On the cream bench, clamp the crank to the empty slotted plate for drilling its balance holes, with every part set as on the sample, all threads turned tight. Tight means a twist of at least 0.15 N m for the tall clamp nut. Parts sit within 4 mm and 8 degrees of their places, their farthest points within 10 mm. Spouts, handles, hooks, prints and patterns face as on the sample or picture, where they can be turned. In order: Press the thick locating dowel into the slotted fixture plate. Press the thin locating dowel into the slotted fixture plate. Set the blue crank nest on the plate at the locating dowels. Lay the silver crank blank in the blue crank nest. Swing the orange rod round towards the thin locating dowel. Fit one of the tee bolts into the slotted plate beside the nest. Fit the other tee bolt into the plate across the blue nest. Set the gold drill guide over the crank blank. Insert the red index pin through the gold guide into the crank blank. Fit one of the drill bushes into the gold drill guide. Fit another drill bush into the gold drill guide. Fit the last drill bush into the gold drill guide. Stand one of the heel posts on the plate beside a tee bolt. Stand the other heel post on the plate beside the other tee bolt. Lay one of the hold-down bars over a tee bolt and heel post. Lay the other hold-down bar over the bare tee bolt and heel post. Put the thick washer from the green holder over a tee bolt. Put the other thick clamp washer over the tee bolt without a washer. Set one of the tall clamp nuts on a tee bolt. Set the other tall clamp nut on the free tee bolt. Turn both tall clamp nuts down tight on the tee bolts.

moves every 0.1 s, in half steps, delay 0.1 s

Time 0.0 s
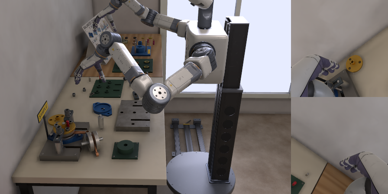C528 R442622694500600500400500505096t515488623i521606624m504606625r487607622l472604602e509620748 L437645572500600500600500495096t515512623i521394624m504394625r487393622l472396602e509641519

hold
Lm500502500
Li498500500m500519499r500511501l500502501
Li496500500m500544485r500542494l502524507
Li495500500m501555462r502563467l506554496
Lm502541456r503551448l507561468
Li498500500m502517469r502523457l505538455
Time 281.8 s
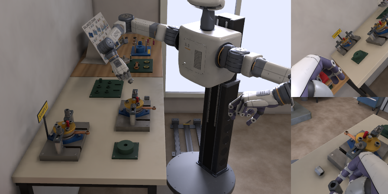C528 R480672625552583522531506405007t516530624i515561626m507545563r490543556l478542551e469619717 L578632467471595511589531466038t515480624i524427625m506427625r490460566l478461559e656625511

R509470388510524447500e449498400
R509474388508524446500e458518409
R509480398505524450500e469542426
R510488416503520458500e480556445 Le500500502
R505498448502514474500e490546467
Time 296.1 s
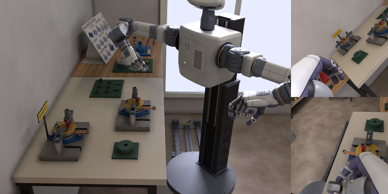C528 R498649623564575516500521402007t515531624i515562625m507545563r490543556l478542551e470623718 L578632467471595511589531466038t515480624i524427625m506427625r490460566l478461559e656625511

R493474449486462533500
R494490443484458537500
R492496441479454539500
R494498441479454539500
R494498441479454541500e479476428
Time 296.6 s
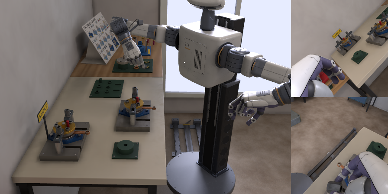C528 R495644610530593521531511406007t515531624i516562625m507545563r490543556l478542551e460618698 L578632467471595511589531466038t515480624i524427625m506427625r490460566l478461559e656625511

R494498443479454541500e485476431
R494498445477456539500
R493500447474456532500
R491500449468456528500
R489500451464456522500
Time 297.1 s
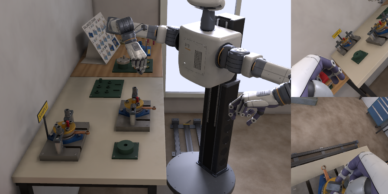C528 R492644595492600505563509423007t515531624i516562625m507545563r490543556l478542551e457616684 L578632467471595511589531466038t515480624i524427625m506427625r490460566l478461559e656625511

R489502451461454517500
R487502449457452517500
R485502449457454517500
R485502449457454517500e497536490
R485506451459456515500
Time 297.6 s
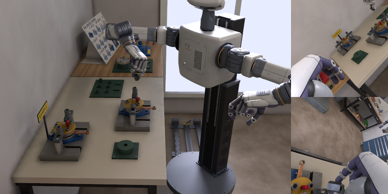C528 R488644580482591464588499453007t515531624i516562625m507545563r490543556l478542551e456625680 L578632467471595511589531466038t515480624i524427625m506427625r490460566l478461559e656625511

R485512453461458515500
R487532459465462512500
R488554465471470508500t501507498i501493498
R492576475482478505500t500504499i500496499m500500501r500500501l501500501
R495588486488486503500m500500502r500500502e508550505
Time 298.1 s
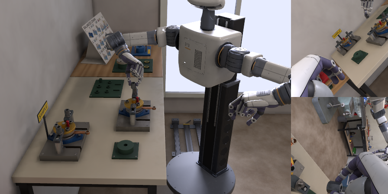C528 R485652568490574434599499485007t515531624i516562625m507545563r490543556l478542551e457640677 L578632467471595511589531466038t515480624i524427625m506427625r490460566l478461559e656624511

R499576492492492501500m500499503l501499502
R498552498r500499502
R500524500498498500500
R500508500
hold
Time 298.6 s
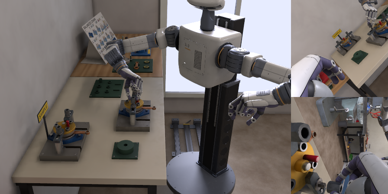C528 R485666566494571430600499491007t515531624i515563625m507544566r490542559l479541553e458646679 L578632467471595511589531466038t515480624i524427625m506427625r490460566l478461559e656625511

hold
hold
R500502500502500500500
R498504500504500498500
R498506500504502498500
R498508500
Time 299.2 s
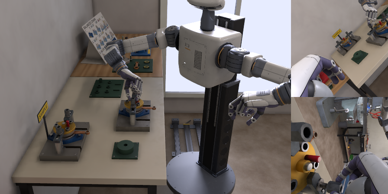C528 R485667566494572431599499490007t515531624i515563625m507544566r490542559l479541553e458646678 L578632467471595511589531466038t515480624i524427625m506427625r490460566l478461559e656625511

R500510500
R500512500
R500512500
R500512500
R500508500
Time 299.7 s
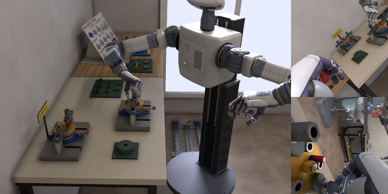C528 R485669566494572431599499490007t515531624i515563625m507544566r490542559l479541553e458647678 L578632467471595511589531466038t515480624i524427625m506427625r490460566l478461559e656625511

hold
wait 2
Lt500503501i499495502m500504498
Lt500513501i497484502m499517488
Lt500524500i495475500m499529468
Lt500527498i494474497m500523459
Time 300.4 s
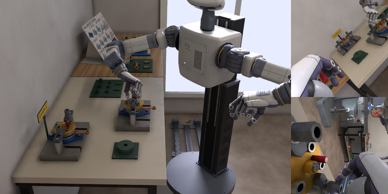C528 R485670566494572431599499490007t515531624i515563625m507544566r490542559l479541553e458647678 L578632467471595511589531466049t515492626i521411627m505445610r490460566l478461559e656625511

Lt500520497i494483496m501511465
Li496493498m501503484
Lt500504499m501501494
Lm500500497
hold
hold
